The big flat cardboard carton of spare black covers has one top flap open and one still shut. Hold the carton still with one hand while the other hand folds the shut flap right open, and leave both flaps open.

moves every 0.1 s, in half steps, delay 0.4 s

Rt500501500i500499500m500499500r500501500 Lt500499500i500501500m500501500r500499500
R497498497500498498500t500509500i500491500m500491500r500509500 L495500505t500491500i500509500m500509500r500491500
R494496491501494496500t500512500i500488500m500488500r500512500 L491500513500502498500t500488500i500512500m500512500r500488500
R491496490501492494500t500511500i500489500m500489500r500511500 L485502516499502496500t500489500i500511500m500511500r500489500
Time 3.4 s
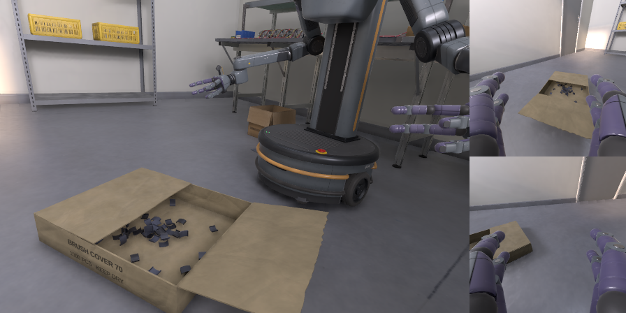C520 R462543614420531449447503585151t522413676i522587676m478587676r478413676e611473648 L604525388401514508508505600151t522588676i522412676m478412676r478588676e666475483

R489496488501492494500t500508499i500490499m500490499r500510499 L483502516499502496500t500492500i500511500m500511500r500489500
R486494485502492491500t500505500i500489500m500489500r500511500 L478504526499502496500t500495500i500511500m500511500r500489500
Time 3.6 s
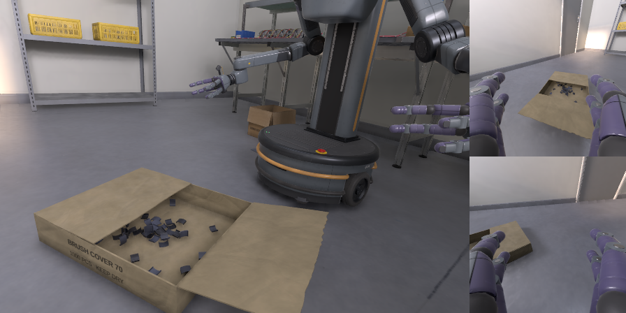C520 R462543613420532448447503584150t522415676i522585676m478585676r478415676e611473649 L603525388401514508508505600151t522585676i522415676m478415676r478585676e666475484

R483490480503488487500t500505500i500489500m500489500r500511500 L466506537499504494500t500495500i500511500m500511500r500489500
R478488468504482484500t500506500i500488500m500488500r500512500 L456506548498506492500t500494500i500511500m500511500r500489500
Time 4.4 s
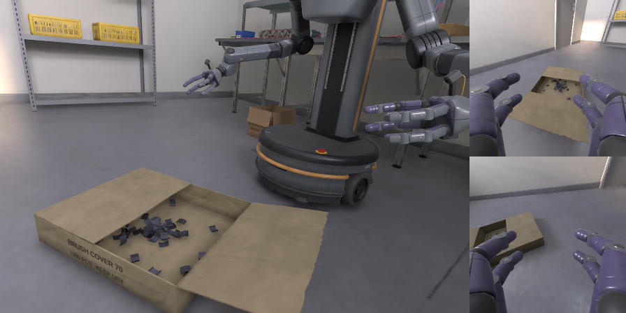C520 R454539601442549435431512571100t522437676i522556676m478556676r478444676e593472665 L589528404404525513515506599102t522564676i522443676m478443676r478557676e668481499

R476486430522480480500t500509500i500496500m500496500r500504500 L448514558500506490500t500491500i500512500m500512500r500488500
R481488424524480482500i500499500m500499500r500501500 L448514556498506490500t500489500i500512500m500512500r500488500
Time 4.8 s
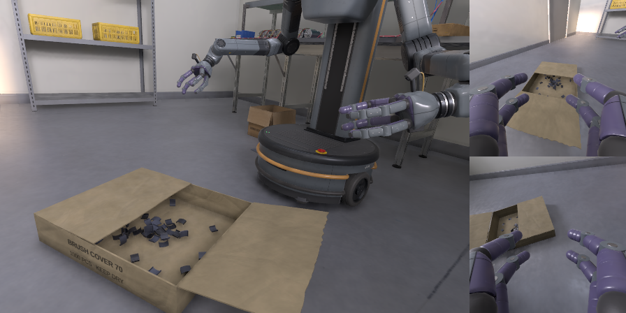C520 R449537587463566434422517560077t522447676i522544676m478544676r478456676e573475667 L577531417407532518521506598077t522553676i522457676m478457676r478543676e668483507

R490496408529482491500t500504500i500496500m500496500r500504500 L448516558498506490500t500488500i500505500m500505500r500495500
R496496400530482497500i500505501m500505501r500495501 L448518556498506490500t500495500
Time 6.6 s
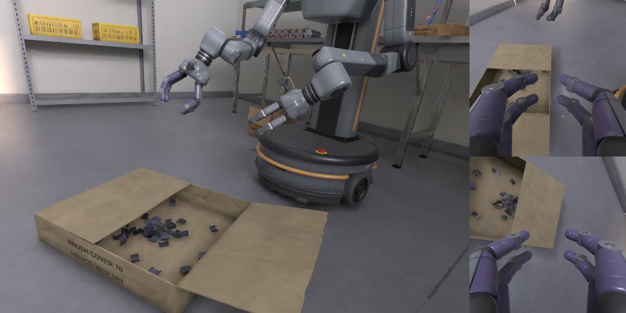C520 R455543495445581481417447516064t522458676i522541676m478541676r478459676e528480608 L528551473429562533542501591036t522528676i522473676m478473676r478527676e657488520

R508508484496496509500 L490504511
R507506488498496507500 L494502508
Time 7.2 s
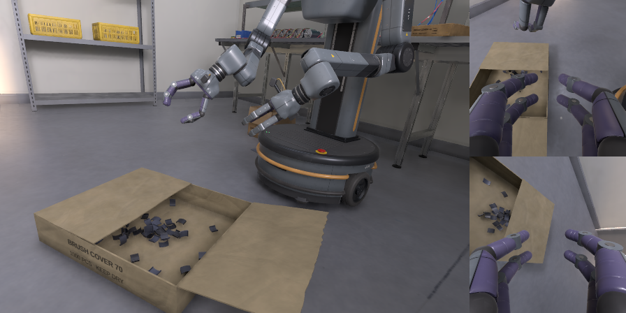C520 R459546483431568474428432512064t522458676i522541676m478541676r478459676e531481601 L525552477431564534544500590036t522528676i522473676m478473676r478527676e654489520

R503504489499496506500
R505504488498496507500
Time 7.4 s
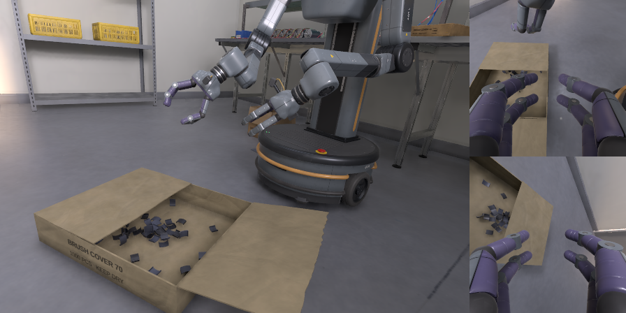C520 R459546481430566473430430511064t522458676i522541676m478541676r478459676e532481601 L525553477431564534544500590036t522528676i522473676m478473676r478527676e654489520

R505504488498498507500e496496493
R504502491499498504500
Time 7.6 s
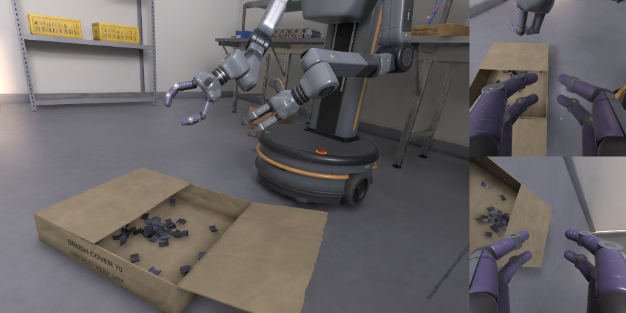C520 R460546480428564472432428511064t522458676i522541676m478541676r478459676e532481600 L525553477431564534544500590036t522528676i522473676m478473676r478527676e654489520

R501500496
hold
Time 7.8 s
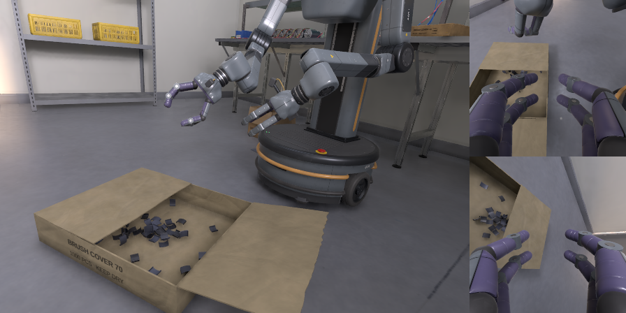C520 R460547479427562471433426511064t522458676i522541676m478541676r478459676e532481599 L525553477431564534544500590036t522528676i522473676m478473676r478527676e654489520

hold
hold
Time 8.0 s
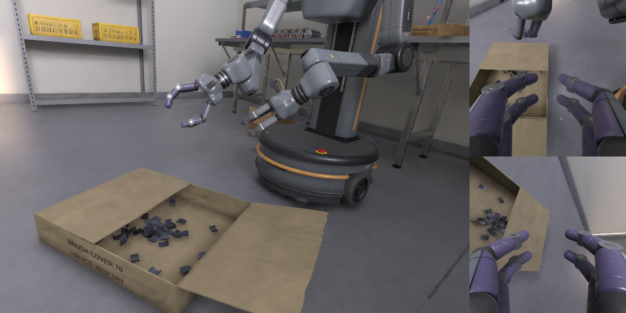C520 R461547478426560470435425510064t522458676i522541676m478541676r478459676e531480598 L525553477431564534544500590036t522528676i522473676m478473676r478527676e654489520

R500502500 L500502500
R500510500e500510500 L500508500e500510500
R500520500e500522500 L500520500e500522500
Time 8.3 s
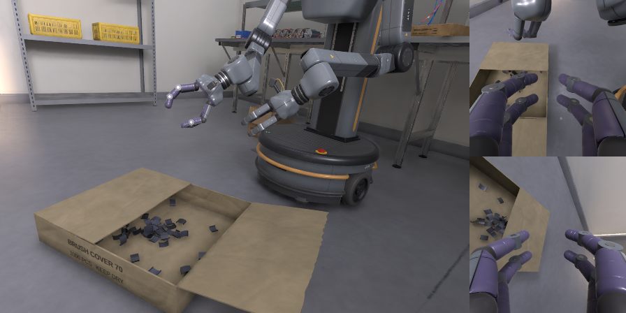C520 R461547477426560470435425510064t522458676i522541676m478541676r478459676e531480598 L525553477431564534544500590036t522528676i522473676m478473676r478527676e654489520

R500530502e500532502 L500530500e500532500
R500536500e500538500 L500536500e500538500
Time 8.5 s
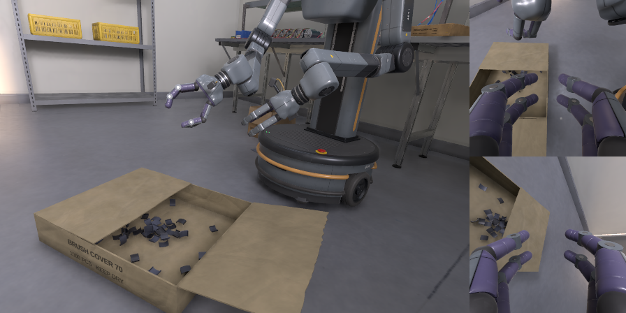C520 R461547477426560470435425510064t522458676i522541676m478541676r478459676e532480598 L525553477431564534544500590036t522528676i522473676m478473676r478527676e654489520

R500544500e501540498 L500544500e498542500
R500550500e501540496 L500550500e498540499
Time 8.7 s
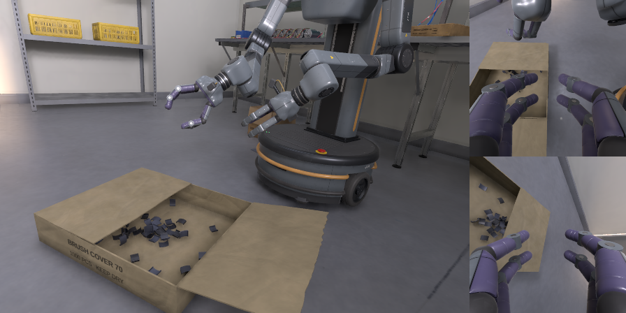C520 R461550477426560470435425510064t522458676i522541676m478541676r478459676e532482598 L525555477431564534544500590036t522528676i522473676m478473676r478527676e654491520

R500548500e501538498 L500548500e498540499
R500542500e500540500 L500542500e500540500
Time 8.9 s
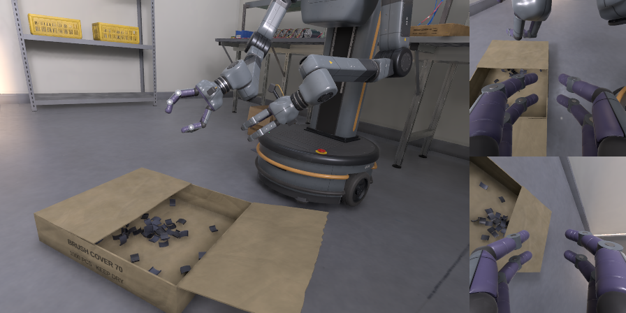C520 R461554478426560470435425510064t522458676i522541676m478541676r478459676e532487598 L525559477431564534544500590036t522528676i522473676m478473676r478527676e654495520

R500538500e500540500 L500538500e500540500
R498536500e500540502 L500536500e500540500
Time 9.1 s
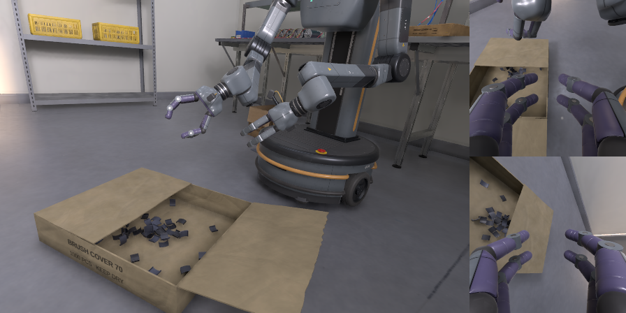C520 R461560477426560470435425510064t522458676i522541676m478541676r478459676e532491598 L525565477431564534544500590036t522528676i522473676m478473676r478527676e654500520

R500538500e500540500 L500538500e500540500
R500542502e500540500 L500542502e500540500
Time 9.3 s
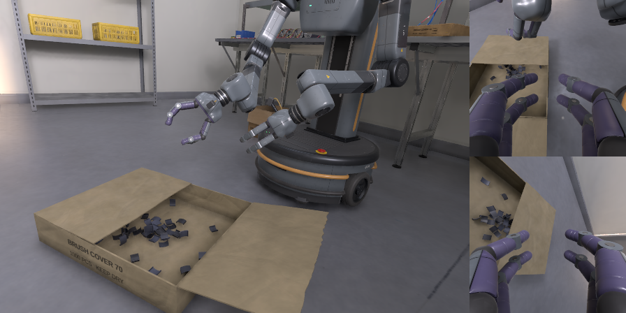C520 R461564477426560470435425510064t522458676i522541676m478541676r478459676e532496597 L525570477431564534544500590036t522528676i522473676m478473676r478527676e654504520

R500540502e500540500 L500540502e500540500
R500536500e498540500 L500536500e500540500
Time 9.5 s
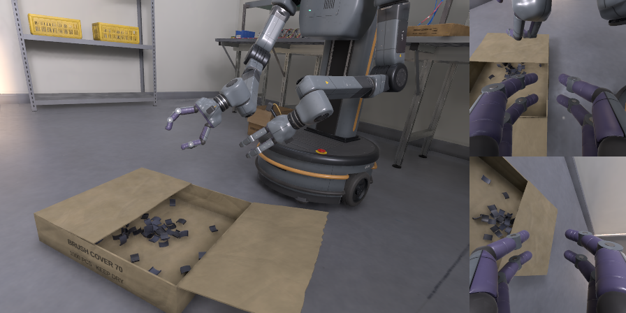C520 R461569477426560470435425510064t522458676i522541676m478541676r478459676e532500597 L525574477431564534544500590036t522528676i522473676m478473676r478527676e654509520

R500536500e500540500 L500538500e500540500
R500540500e500540498 L500540500e500540500
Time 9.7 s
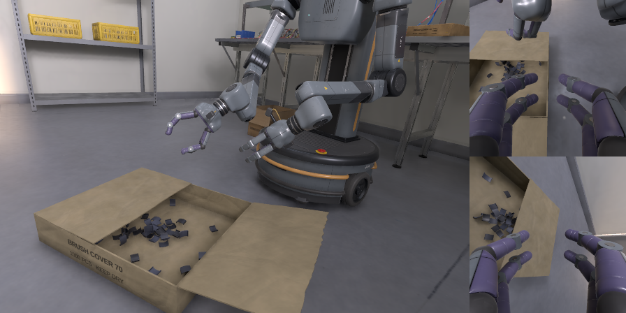C520 R461573477426560470435425510064t522458676i522541676m478541676r478459676e532505597 L525579477431564534544500590036t522528676i522473676m478473676r478527676e654513520

R500540500e500540500 L500538500e500540500
R500538500e500540500 L500538500e500540500
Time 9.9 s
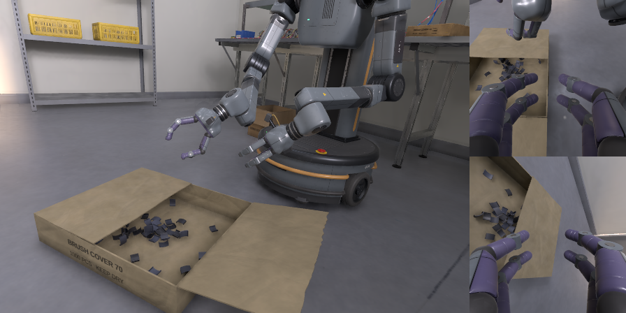C520 R461578477426560470435425510064t522458676i522541676m478541676r478459676e532509598 L525583477431564534544500590036t522528676i522473676m478473676r478527676e654517520

R500538500e500540500 L502538500e500540500
R500542500e500540498 L500542500e500540500
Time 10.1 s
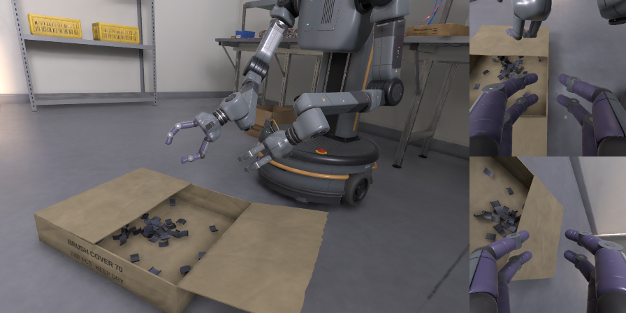C520 R461582478426560470435425510064t522458676i522541676m478541676r478459676e532513598 L525587477431564534544500590036t522528676i522473676m478473676r478527676e654522520

R500540500e500540500 L500540500e500540500
R500538500e500540500 L500540500e500540500
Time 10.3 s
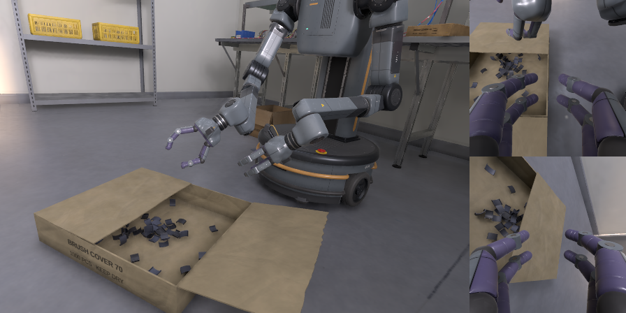C520 R461586477426560470435425510064t522458676i522541676m478541676r478459676e532518598 L525592477431564534544500590036t522528676i522473676m478473676r478527676e654526520

R500538500e500540500 L500538500e500540500
R500540500e500540500 L500538500e500540500
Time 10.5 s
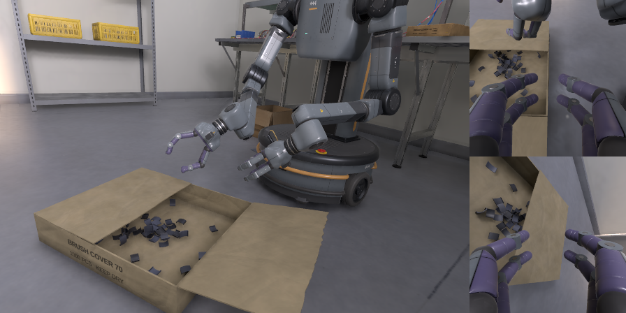C520 R461591477426560470435425510064t522458676i522541676m478541676r478459676e532522597 L525596477431564534544500590036t522528676i522473676m478473676r478527676e654531520

R500536500e498540500 L500536500e500540500
R500528500e497540503 L500530500e502540500
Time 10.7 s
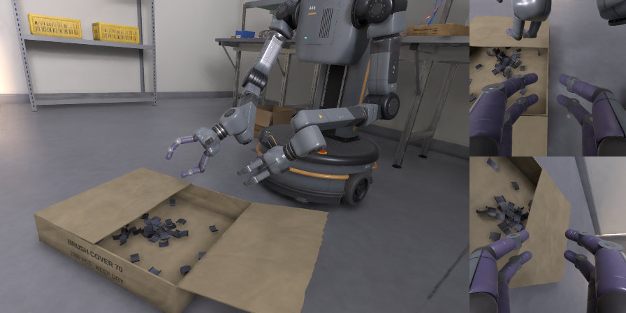C520 R461597477426560470435425510064t522458676i522541676m478541676r478459676e532527598 L525602477431564534544500590036t522528676i522473676m478473676r478527676e654535520

R500520500e499530502 L500520500e502530500
R500510500e500514502 L500510500e500514500
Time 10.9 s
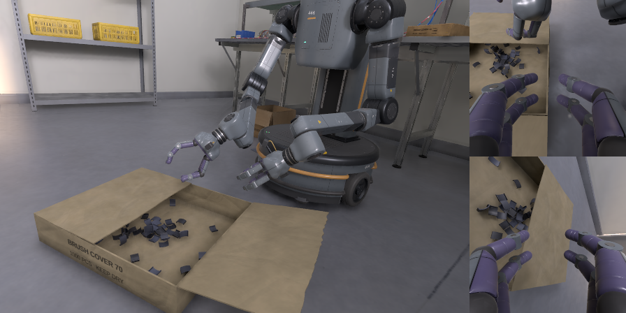C520 R461600477426560470435425510064t522458676i522541676m478541676r478459676e532531598 L525605477431564534544500590036t522528676i522473676m478473676r478527676e654540520

L500502500
hold
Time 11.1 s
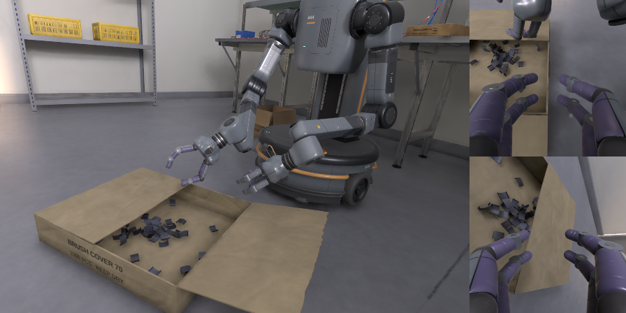C520 R461603477426560470435425510064t522458676i522541676m478541676r478459676e532536598 L525609477431564534544500590036t522528676i522473676m478473676r478527676e654544520

hold
hold
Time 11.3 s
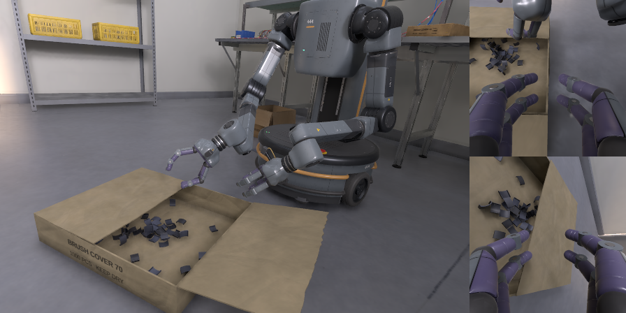C520 R461604477426560470435425510064t522458676i522541676m478541676r478459676e532538598 L525610477431564534544500590036t522528676i522473676m478473676r478527676e654546520

R500504500 L498502500
R502522500 L487512505
R502542500 L474522513
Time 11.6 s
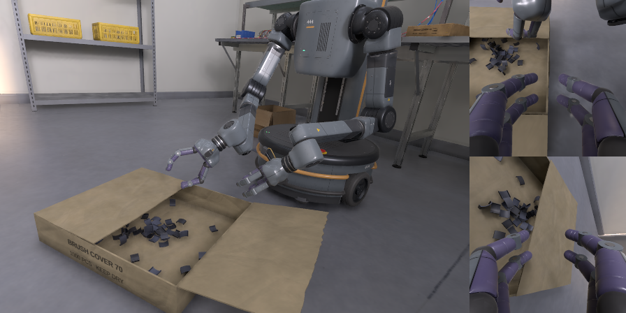C520 R461605477426560470435425510064t522458676i522541676m478541676r478459676e532538598 L525610477431564534544500590036t522528676i522473676m478473676r478527676e654546520

R496558501 L462536520
R490564500500502500500 L454544524500500498500t500495500i500504500m500504500r500496500
R481560505 L454548524t500494500
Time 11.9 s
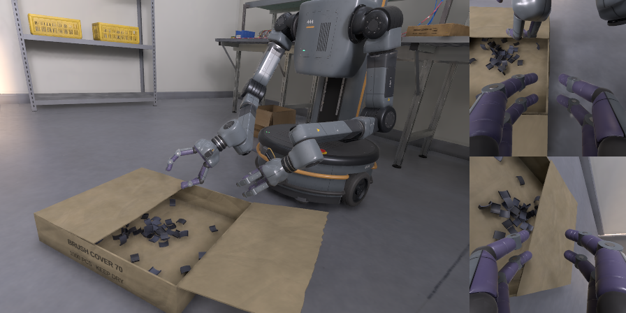C520 R461605477426560470435425510064t522458676i522541676m478541676r478459676e532538597 L524610477431564534544500590036t522528676i522473676m478473676r478527676e653546520

R471548509 L458548521t500494500i500504500m500504500r500495500
R462532513 L465548519t500494500i500504500m500504500r500495500
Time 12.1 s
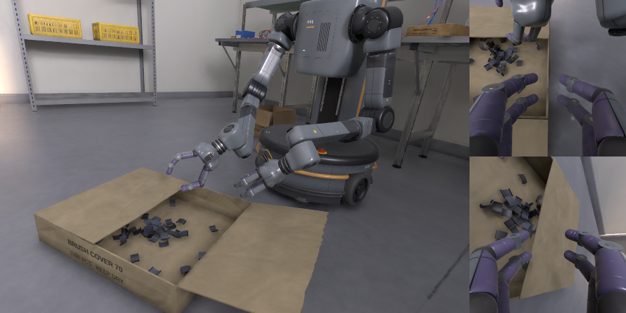C520 R461611477426560470435425510064t522458676i522541676m478541676r478459676e533537595 L521613479431564534544500590036t522528676i522473676m478473676r478527676e650547520

R458518514 L471546515t500494500i500504500m500504500r500496500
R458506514 L478538510t500494500i500504500m500504500r500495500
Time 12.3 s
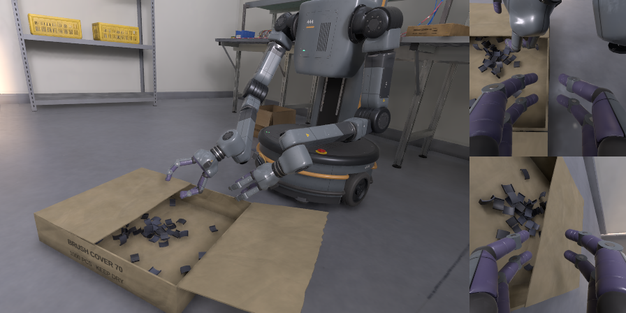C520 R458620478425560471435425511064t522458676i522541676m478541676r478459676e534536590 L514620482432564534544500590030t522524676i522475676m478475676r478525676e645547520

R466500513 L485530508t500494500i500504500m500504500r500495500
R481498507 L493518506t500494500i500504500m500504500
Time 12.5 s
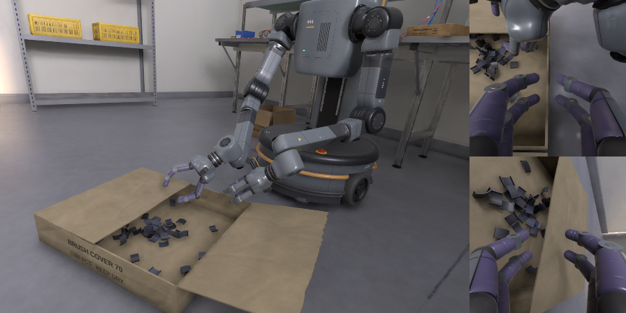C520 R455623479425560471435425511064t522458676i522541676m478541676r478459676e533535588 L511624484432564534544500590026t522522676i522476676m478476676r478523676e640548519

Lt500494500i500504500m500504500r500495500
Lt500494500i500504500m500504500r500495500
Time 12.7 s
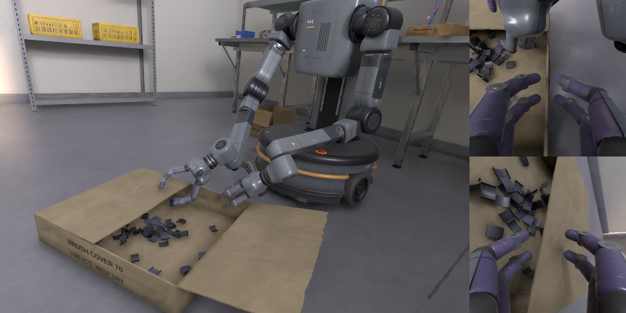C520 R450624480426560471435425511064t522458676i522541676m478541676r478459676e532534588 L508629486432564534544500590020t522518676i522479676m478479676r478521676e637548519

R500500500 Lt500494500i500504500m500504500
Lt500499499i500505500m500505500r500495500
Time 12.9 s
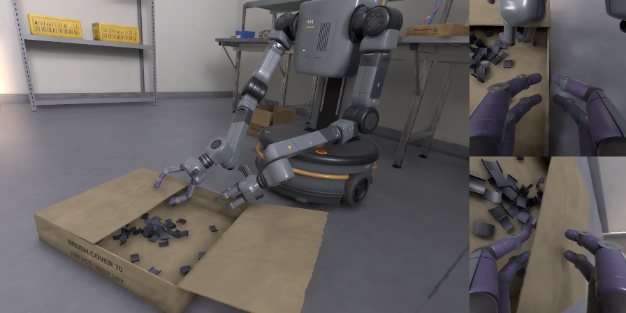C520 R447624482426560471435425511064t522458676i522541676m478541676r478459676e531534588 L507632487432564534544500590014t522514676i522481676m478481676r478518676e635548518

R500498500 Lt500500499i500505500m500505500r500495500
R501486498 Li500505500m500505500r500495500
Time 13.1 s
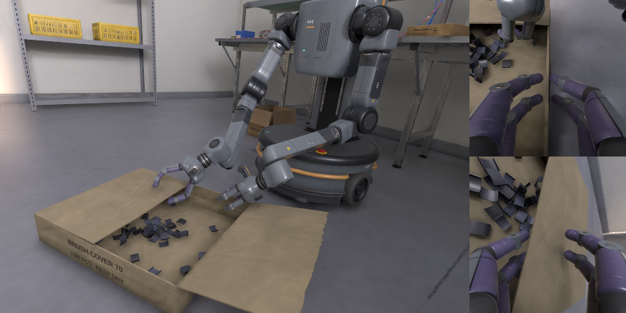C520 R447624482426560471435425511064t522458676i522541676m478541676r478459676e531534588 L506632487431564534544500590008t522510676i522483676m478483676r478515676e635548519

R500472498 Li500499500m500499500r500495500
R500450500e484504535 Lt500490495i500513494m500513494r500488494
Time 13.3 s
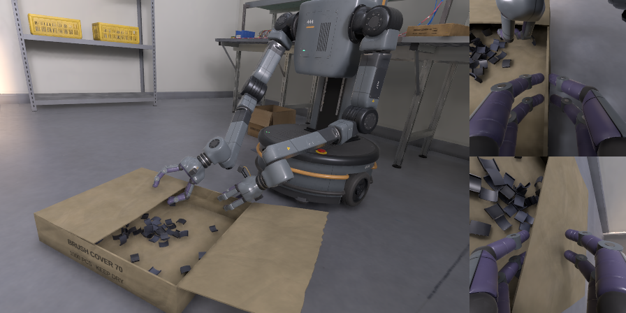C520 R447624482426560471435425511064t522458676i522541676m478541676r478459676e531534588 L507632487432565534544500590004t522508677i522485676m478485676r478513676e635548519

R497430503 Lt500480490i500526486m500526486r500474485
R491414506500500502500t500501500 Lt500473485i500537478m500537478r500465477
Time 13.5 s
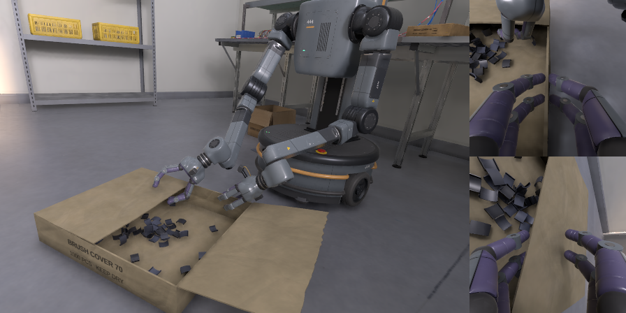C520 R447624482426560471435425511064t522458676i522541676m478541676r478459676e531534589 L506632486431565534544500590003t522510676i522487676m478487676r478510676e635548519

R484404510 Lt500475486
R477400514500498502500e471494542 Lr500467479
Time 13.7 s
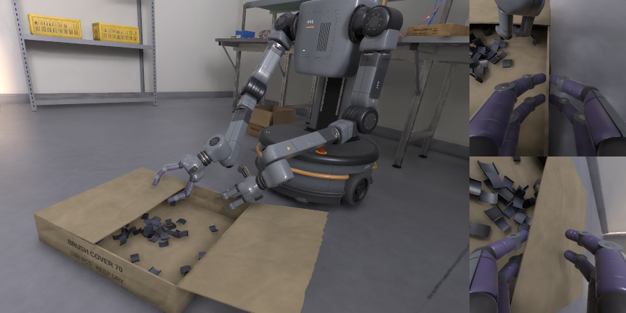C520 R447620481426560471435425511064t522458676i522541676m478541676r478459676e529535593 L506632486432565534544500590003t522510676i522487676m478487676r478509677e635548519

R469402518503496503500t500502500e466488539
R461406524505496505500e468486537
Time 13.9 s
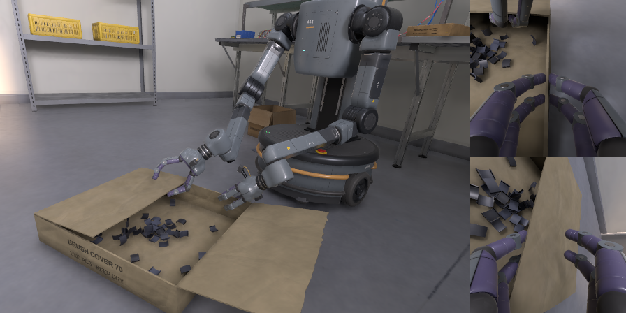C520 R447611482426560470435425511064t522458676i522541676m478541676r478459676e527536598 L506633487432565534544500590000t522507675i522489675m478489675r478507675e635548519

R456410529507496504500e467484535
R448414533510494506500t500499500e464480536
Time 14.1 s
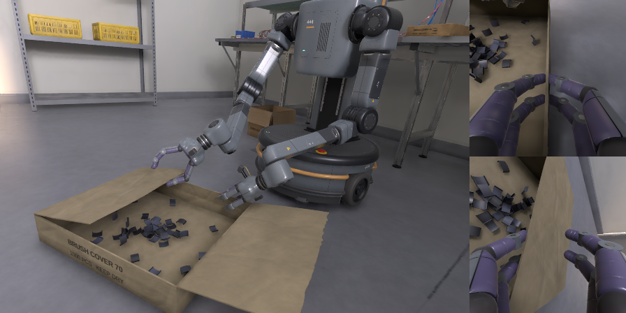C520 R445600483426560470435425510064t522458676i522541676m478541676r478459676e524535603 L506633487431565534544500590000t522507675i522489675m478489675r478507675e635548519

R441418537510492506500t500499500e462476536
R436426542510492506500r500501499e462474536
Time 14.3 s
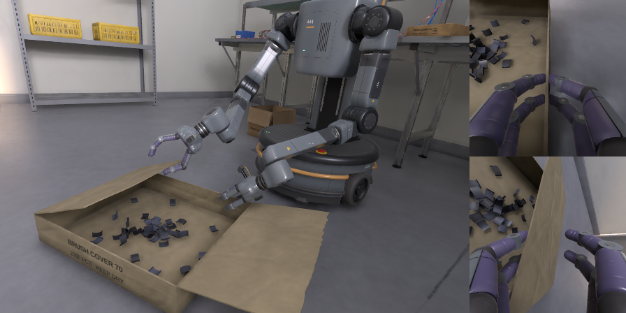C520 R441589485426559469436424508063t522459676i522541676m478541676r478458676e521534607 L506633487431564534544500590000t522507675i522489675m478489675r478507675e635548519

R433434545512492507500e464472536
R428442549512492507500r500502499e464470538
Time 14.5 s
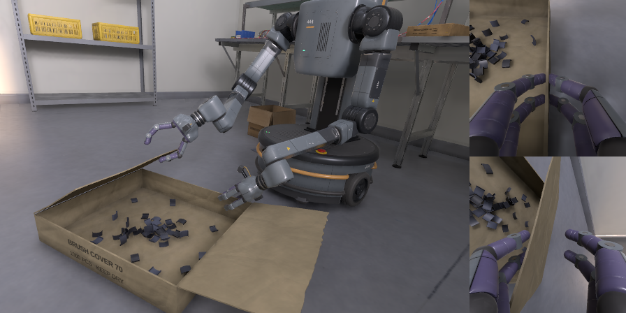C520 R436580489425559470437422504063t522459676i522541676m478541676r478457676e517531611 L506633487431564534544500590000t522507675i522489675m478489675r478507675e635548519

R422450552510492508500e466468537
R417464556510492508500e470468538
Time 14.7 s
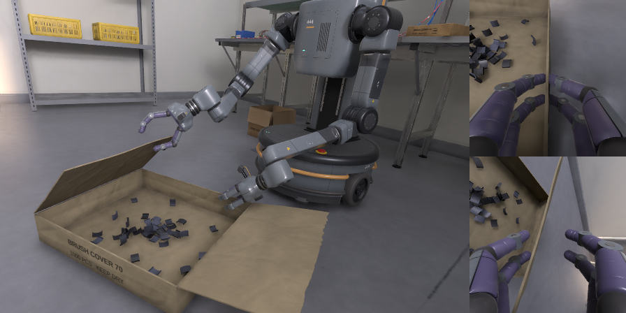C520 R429571493425558469439421499064t522458676i522541676m478541676r478458676e512528616 L506633487431565534544500590000t522507675i522489675m478489675r478507675e635548519

R415472556510492506500e474468535
R415484558508492506500e477470532
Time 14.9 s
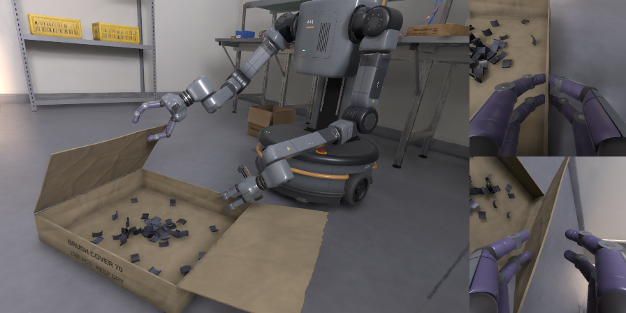C520 R422564498424558469441419493064t522458676i522541676m478541676r478457676e508525620 L506633487431565534544500590000t522507675i522489675m478489675r478507675e635548519

R413494558505494505500e482474527
R413508558505496505500r500501501e484478518
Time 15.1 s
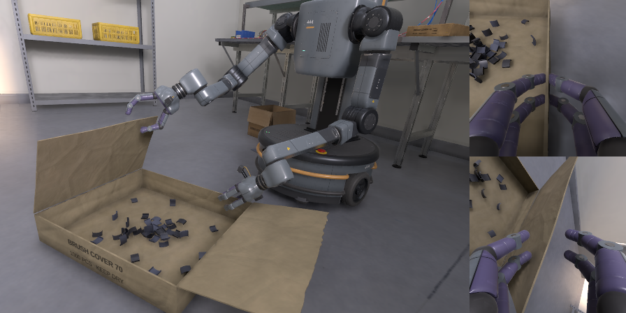C520 R410558506423556469445418487064t522458676i522541676m478541676r478458675e505521624 L506633487431565534544500590000t522507675i522489675m478489675r478507675e635548519

R415520558
R423538554500498502500
